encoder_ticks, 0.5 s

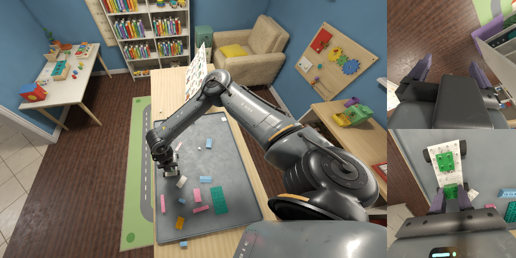R joints 84 32 -118 98 -60 -10 22, 438 -178 75, 0 0 -100, -73 -68 0, 30. L joints -12 109 -51 105 -25 5 101, 207 611 98, 0 0 -100, 0 -100 0, 94. Torso joints 563. Base. Head -55 58. Camera 200 -57 833, 31 -44 -85, -82 -58 0
2999,2408,704,3160,1371,1938,2299,30,1915,3286,1468,3243,1760,2104,3193,94,563,0,0,2048,1423,2704

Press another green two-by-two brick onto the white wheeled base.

2993,2407,703,3152,1375,1937,2298,0,1915,3286,1467,3243,1760,2104,3193,94,563,0,0,2048,1424,2704
